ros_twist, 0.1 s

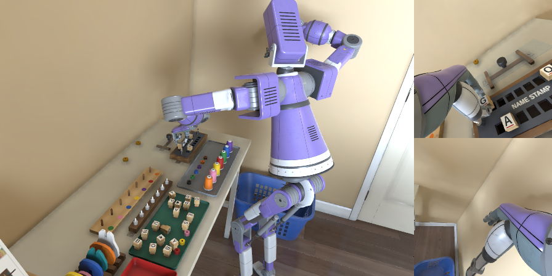R 452 -355 441, 0 0 -100, 100 0 0, 96, tips 15 -12 123, 21 106 124, 4 106 125, -13 107 122. L 422 284 66, 0 0 -100, -80 -59 0, 8, tips 16 -30 124, 16 -61 125, 6 -45 62, -10 -43 55. Base. Camera -760 1061 893, 68 -55 -48, -59 -80 8

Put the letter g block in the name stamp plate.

right_twist: {linear: {x: 0.000, y: 0.000, z: 0.000}, angular: {x: 0.00, y: 0.00, z: 0.00}}
right_gripper: {position: 0.096}
right_thumb: {thumb_x: 0.000, thumb_y: 0.000, thumb_z: 0.000}
right_index: {index_x: 0.000, index_y: 0.000, index_z: 0.000}
right_middle: {middle_x: 0.000, middle_y: 0.000, middle_z: 0.000}
right_ring: {ring_x: 0.000, ring_y: 0.000, ring_z: 0.000}
left_twist: {linear: {x: 0.000, y: 0.001, z: -0.010}, angular: {x: 0.00, y: 0.00, z: -0.17}}
left_gripper: {position: 0.000}
left_thumb: {thumb_x: 0.000, thumb_y: 0.000, thumb_z: 0.000}
left_index: {index_x: 0.000, index_y: 0.000, index_z: 0.000}
left_middle: {middle_x: 0.000, middle_y: 0.000, middle_z: 0.000}
left_ring: {ring_x: 0.000, ring_y: 0.000, ring_z: 0.000}
cmd_vel: {linear: {x: 0.000, y: 0.000}, angular: {z: 0.00}}
